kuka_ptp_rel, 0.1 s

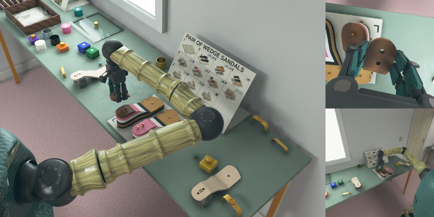R joints 109 67 85 122 -78 -97 110, 598 -319 134, 1 0 -100, 82 57 1, 57. Torso joints 475. Base. Camera -500 -603 1138, 71 6 -70, 8 -100 0

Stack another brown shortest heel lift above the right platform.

PTP_REL {A1 1.00, A2 3.02, A3 -0.24, A4 2.07, A5 0.11, A6 -1.20, A7 -2.62}
GRIP(45.9)
